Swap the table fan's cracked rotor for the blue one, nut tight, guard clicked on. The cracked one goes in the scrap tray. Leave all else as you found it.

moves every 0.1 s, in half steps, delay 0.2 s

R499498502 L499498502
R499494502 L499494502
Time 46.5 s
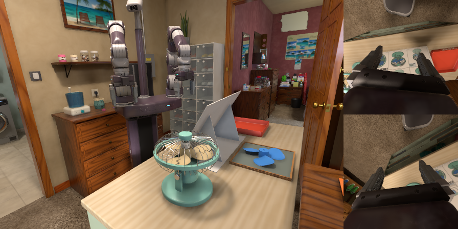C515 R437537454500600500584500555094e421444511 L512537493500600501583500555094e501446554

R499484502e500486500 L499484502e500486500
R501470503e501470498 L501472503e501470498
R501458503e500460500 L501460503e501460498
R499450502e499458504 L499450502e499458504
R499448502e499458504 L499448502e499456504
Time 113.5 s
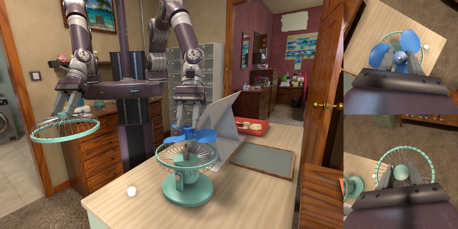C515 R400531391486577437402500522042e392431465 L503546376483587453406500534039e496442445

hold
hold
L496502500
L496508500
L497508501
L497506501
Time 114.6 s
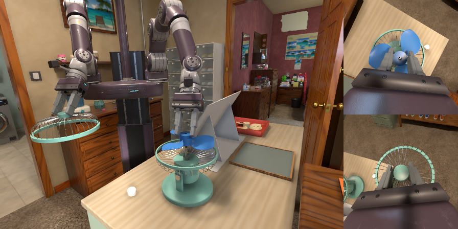C515 R400531391486577437402500522042e392431465 L503550376483587453406500534039e496445444

hold
hold
L497508503
L497520501
L497530501
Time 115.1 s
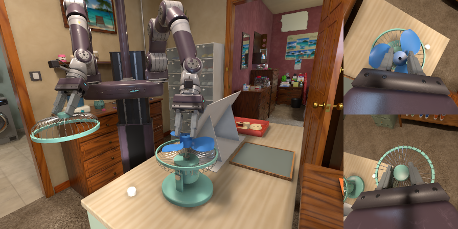C515 R400531391486577437402500522042e392431465 L503552376483587453406500534039e496446443

L499536504
L499530502
L499522502
L499514504
L499508504
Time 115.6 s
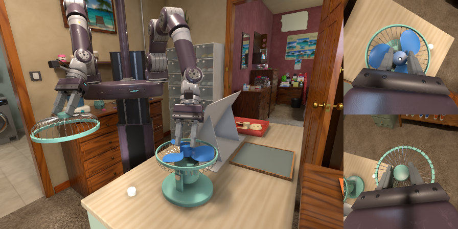C515 R400531391486577437402500522042e392431465 L503561375483587453406500534039e497453441

L499504502
hold
hold
hold
L499504504500500500516
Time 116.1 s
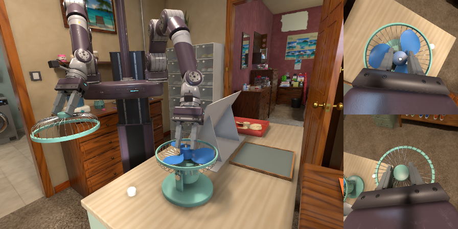C515 R400531391486577437402500522042e392431465 L503561375483587453406500534038e497454441

hold
hold
hold
L499480502
L497456503
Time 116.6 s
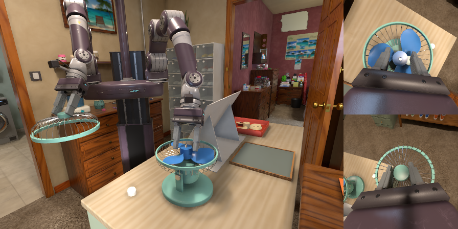C515 R400531391486577437402500522042e392431465 L503562375483587453406500534054e497455441

L482438502504508500500
L458432496508520501500
L436448492513528501500
L420472490514532497500
L414494489517534496500
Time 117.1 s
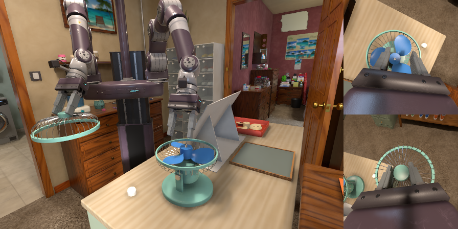C515 R400531391486577437402500522042e392431465 L495548374478589460411498545054e493443441

L413510491515534495500
L416526495516532493500
L422542501514532491500
L431556507513532488500
L438568510512530485500
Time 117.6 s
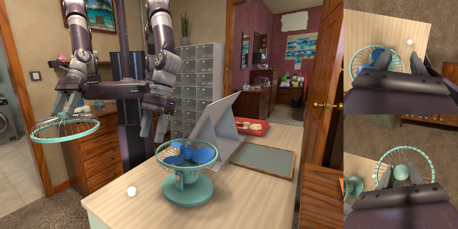C515 R400531391486577437402500522042e392431465 L473553372475595481428495569054e482448432

L446574511512528481500
L454580514511526478500
L463578513508522480500
L474574511506518481500
L486562507503514482500
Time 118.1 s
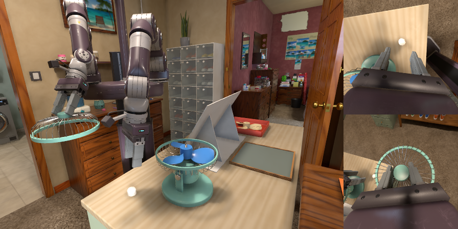C515 R400531391486577437402500522042e392431465 L459574374489599498448496585054e469464423

L496548505500510485500
L499532504499506491500
L499512502
hold
L501498503498500499500
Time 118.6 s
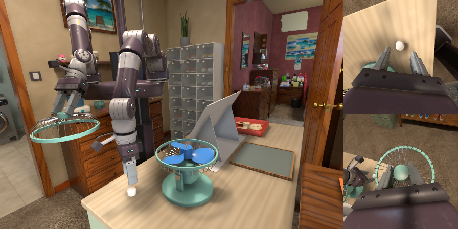C515 R400531391486577437402500522042e392431465 L457586375500600501455499589054e463475421

L501498503
hold
L500508500500500500494
L500528500
L500542500
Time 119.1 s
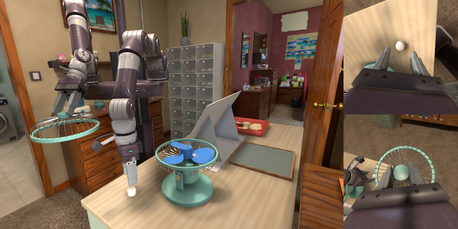C515 R400531391486577437402500522042e392431465 L457587375500600500455500589048e463475421

L500544500
L500538500
L499528502
L499518502
hold
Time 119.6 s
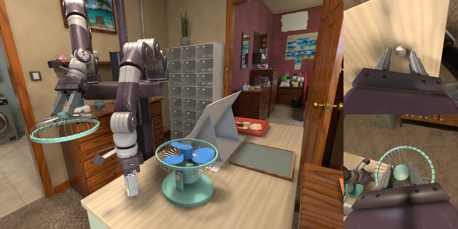C515 R400531391486577437402500522042e392431465 L457597375500600500455500589048e463486420

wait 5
L501498503
hold
hold
hold
L501498503500500500460
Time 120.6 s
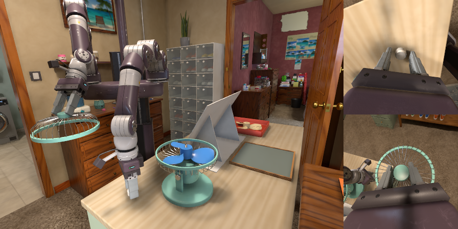C515 R400531391486577437402500522042e392431465 L457598375500600500455500589048e463487420

L501498503500500500460
L501498503500500500460
L499498502500500500490
L499498502500500500490
L499498502500500500490
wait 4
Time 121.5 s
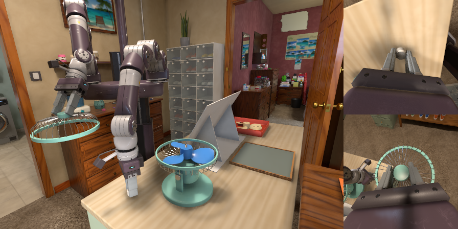C515 R400531391486577437402500522042e392431465 L457598375500600500455500589029e463487419

L501472503500498500500
L502444501500494500500
L506422496500484500500
L511412494500472500500
L519404490502466501500
L525402486502464501500
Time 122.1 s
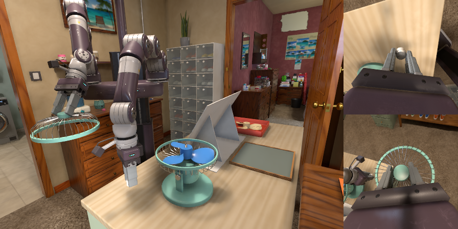C515 R400531391486577437402500522042e392431465 L458583373500600499445501583029e464473421

L534404485502464501500
L541406488503464499500
L550412494501464498500
L558418499500464500500
L565426504502464501500
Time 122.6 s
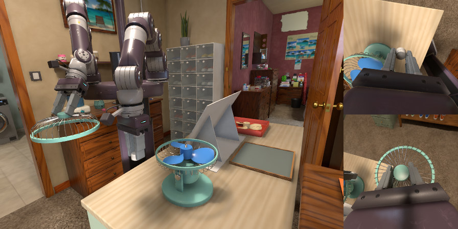C515 R400531391486577437402500522042e392431465 L468559370500600500420500560029e470457425

L572438509503464499500
L578454516501464498500
L580470521500464500500
L583490524500464500500
L580510527501466498500
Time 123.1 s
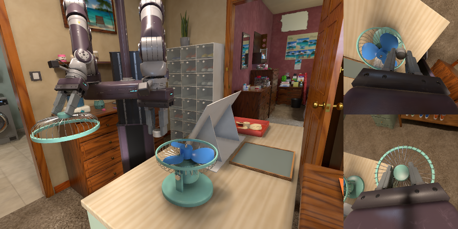C515 R400531391486577437402500522042e392431465 L487544372499600500405500531029e481447430

L567526527501470498500
L552536521501476498500
L533538515501482498500
L518532509500488500500
L507518505
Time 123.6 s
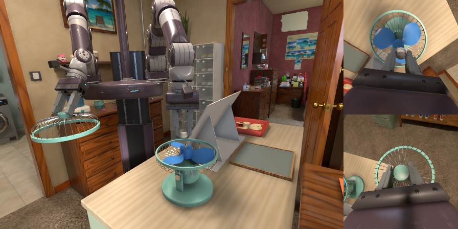C515 R400531391486577437402500522042e392431465 L503552378500600501400500506029e490450431

hold
L499498504
hold
hold
hold
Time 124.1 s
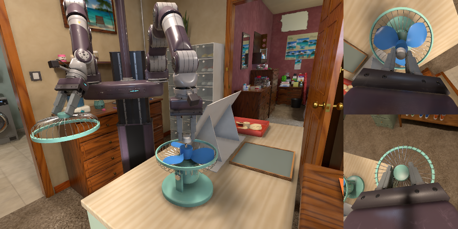C515 R400531391486577437402500522042e392431465 L504554378500600500400500504029e491451430

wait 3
L496500505
L493504506
L494506504
L497506503
L499506502
L499506502
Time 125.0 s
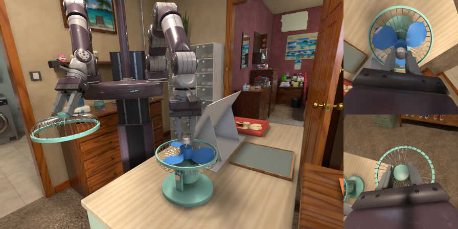C515 R400531391486577437402500522042e392431465 L504556379500600500400500504029e491451430

L499508502
L499506502
L499508504
L499506504
hold
